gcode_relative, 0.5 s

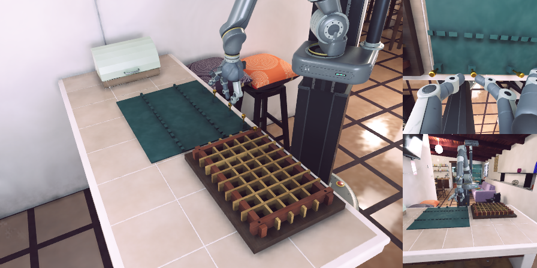R 285 -310 111, -4 -6 -100, -54 -84 8, 22, tips 0 -24 176, 30 125 157, 0 22 178, -30 125 157. Base. Camera 1379 244 794, -68 -45 -58, -51 86 -6

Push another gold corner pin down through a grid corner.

G91 G1 X-69.2 Y-95.8 Z-1.0 A0.4 B-0.2 C0.1 S22.2
